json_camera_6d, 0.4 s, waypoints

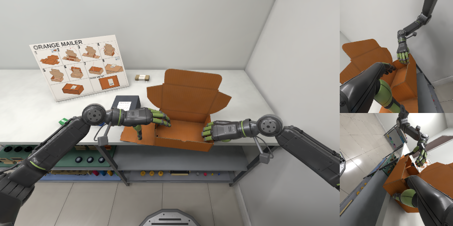R 181 116 593, -16 39 91, -99 -12 -12, 3, tips 17 54 123, 21 71 125, 4 71 124, -12 71 121, -27 72 109. L -60 72 548, 44 55 71, -87 46 18, 96, tips 15 22 117, 21 -110 122, 4 -110 123, -12 -111 119, -28 -104 103. Base. Head 0 47. Camera 1337, 0 -68 -73
{"right": {"position": [0.181, 0.116, 0.593], "rotation": [-0.057, 0.913, -0.404, -0.985, -0.117, -0.124], "gripper": 0.003, "thumb": [0.017, 0.054, 0.123], "index": [0.021, 0.071, 0.125], "middle": [0.004, 0.071, 0.124], "ring": [-0.012, 0.071, 0.121], "little": [-0.027, 0.072, 0.109]}, "left": {"position": [-0.060, 0.072, 0.548], "rotation": [0.230, 0.699, -0.678, -0.868, 0.462, 0.182], "gripper": 0.096, "thumb": [0.015, 0.022, 0.117], "index": [0.021, -0.110, 0.122], "middle": [0.004, -0.110, 0.123], "ring": [-0.012, -0.111, 0.119], "little": [-0.028, -0.104, 0.103]}, "base": [0.000, 0.000, 0.000], "head": [0.000, 0.819]}

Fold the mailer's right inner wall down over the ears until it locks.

{"right": {"position": [0.185, 0.114, 0.595], "rotation": [-0.003, 0.896, -0.444, -0.992, -0.059, -0.113], "gripper": 0.000, "thumb": [0.015, 0.086, 0.103], "index": [0.020, 0.052, 0.119], "middle": [0.005, 0.062, 0.121], "ring": [-0.012, 0.067, 0.120], "little": [-0.027, 0.071, 0.109]}, "left": {"position": [-0.014, 0.048, 0.546], "rotation": [0.187, 0.744, -0.641, -0.920, 0.362, 0.152], "gripper": 0.089, "thumb": [0.015, 0.011, 0.123], "index": [0.021, -0.090, 0.125], "middle": [0.004, -0.091, 0.125], "ring": [-0.012, -0.091, 0.121], "little": [-0.028, -0.091, 0.108]}, "base": [0.000, 0.000, 0.000], "head": [0.000, 0.819]}
